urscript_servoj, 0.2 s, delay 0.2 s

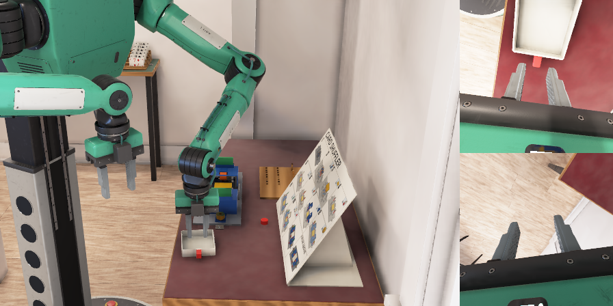R joints 89 68 -105 131 -102 78 -91, 416 -295 331, 1 1 -100, 41 91 1, 50. L joints 60 12 -106 89 60 -71 29, 447 -28 82, -2 2 -100, 84 54 0, 30. Torso joints 869. Base. Camera 1129 -1153 902, -42 81 -41, 89 46 0
servoj([1.5467, 1.1849, -1.8315, 2.2942, -1.7725, 1.3553, -1.5867]) # right
rq_move(140) # right
servoj([1.0547, 0.2032, -1.8496, 1.5494, 1.0539, -1.2404, 0.5053]) # left
rq_move(184) # left
set_torso([0.869])
set_base([0.000, 0.000, 0.0000])

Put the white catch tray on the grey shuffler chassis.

servoj([1.0268, 0.1855, -1.8524, 1.5036, 1.0170, -1.1872, 0.5005]) # left
set_base([0.000, 0.000, -0.0006])
